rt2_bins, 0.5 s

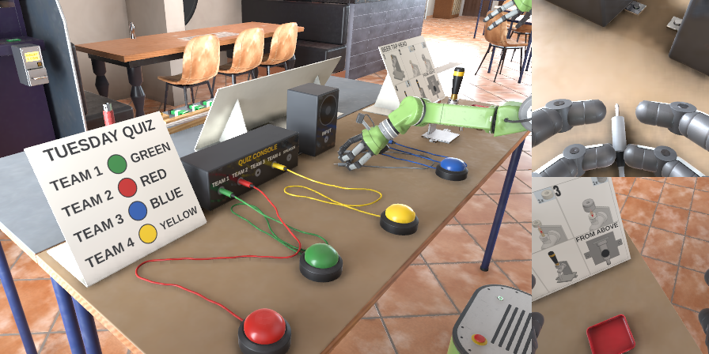R 437 -522 356, 64 -30 -71, -43 -90 0, 126, tips 18 -74 147, 18 74 147, -18 74 147, -18 -74 147. L 605 302 16, 65 39 -66, 51 -86 0, 19, tips 18 18 131, 18 -18 131, -18 -11 131, -18 11 131. Base. Camera 16 1352 546, 58 -68 -44, -76 -65 0

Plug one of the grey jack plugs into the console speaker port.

0 128 128 128 128 128 128 0 128 128 128 128 128 128 128 128 128 128 128 128 128 128 143 128 128 128 215 128 128 128 128 128 128 128 128 128 128 128 128 128 128 128
